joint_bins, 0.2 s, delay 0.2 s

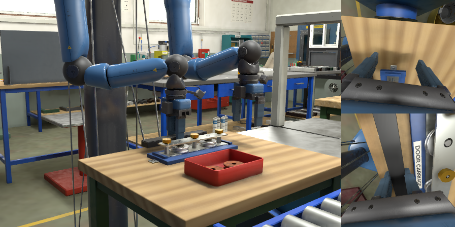R joints -44 -3 103 0 -100 134, 321 20 916, 0 0 -100, 100 1 0, 33. L joints 4 -1 109 0 -107 -100, 423 240 960, 0 -1 -100, 99 -10 0, 94. Torso joints 822. Base. Camera 1235 -698 1191, -78 60 -17, 61 80 0

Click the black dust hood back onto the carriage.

140 145 121 128 118 116 61 128 128 129 128 128 128 254 128 128 128 128
